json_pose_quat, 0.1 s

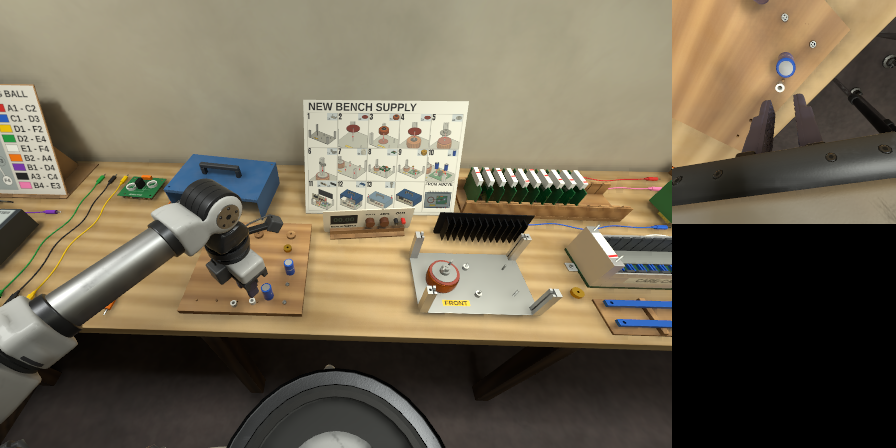R 548 177 90, 0 0 -100, -64 -76 0, 23. Base. Head 0 48. Camera 249 0 609, 67 0 -74, 0 -100 0
{"arm": {"position": [0.548, 0.177, 0.090], "rotation": [0.000, 0.939, -0.343, 0.000], "gripper": 0.023}, "base": [0.000, 0.000, 0.000], "head": [-0.001, 0.839]}

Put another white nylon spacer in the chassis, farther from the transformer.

{"arm": {"position": [0.546, 0.215, 0.070], "rotation": [0.001, 0.944, -0.331, 0.000]}}
